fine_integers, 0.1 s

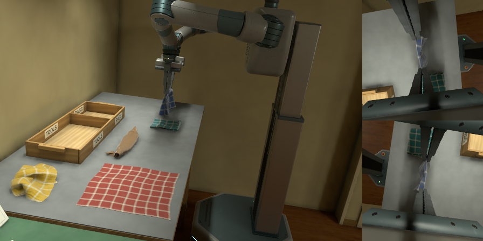R 511 -149 146, 0 21 -98, 100 -1 0, 2. L 509 -31 144, 1 -9 -100, -100 1 -1, 4. Base. Camera 253 1677 604, 9 -94 -34, -99 -13 10
51126,-14881,14591,-21206,-21034,-2230,238,50861,-3061,14361,21686,-21862,1062,412,0,0,0

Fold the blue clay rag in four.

51372,-14875,16892,-21190,-21035,-2190,175,51080,-3021,16614,21688,-21843,999,158,-3,0,2
